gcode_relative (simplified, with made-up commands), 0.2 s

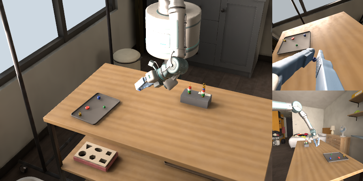R 607 165 84, 14 -75 -65, -88 20 -43, 11. Base. Camera 1719 968 989, -67 -49 -56, -58 82 -3

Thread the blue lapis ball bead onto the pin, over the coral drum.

G91 G1 X-8.5 Y11.1 Z2.8 A3.8 B-0.4 C-7.1 S8.6
